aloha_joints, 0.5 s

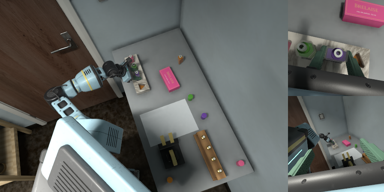R joints 75 31 -22 121 -64 65 -21, 379 -50 442, -15 99 -7, 99 15 -2, 110. L joints -48 28 67 111 -101 45 -16, 138 692 66, 57 27 -77, 42 -91 -1, 46. Torso joints 439. Base. Camera 365 127 1171, -14 36 -92, 99 11 -11
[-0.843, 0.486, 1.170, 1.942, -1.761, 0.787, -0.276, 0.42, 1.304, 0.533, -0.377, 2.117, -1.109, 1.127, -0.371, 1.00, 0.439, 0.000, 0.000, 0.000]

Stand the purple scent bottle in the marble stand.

[-0.823, 0.486, 1.137, 1.924, -1.774, 0.769, -0.287, 0.33, 1.303, 0.533, -0.376, 2.116, -1.109, 1.127, -0.372, 1.00, 0.439, 0.000, 0.000, 0.000]
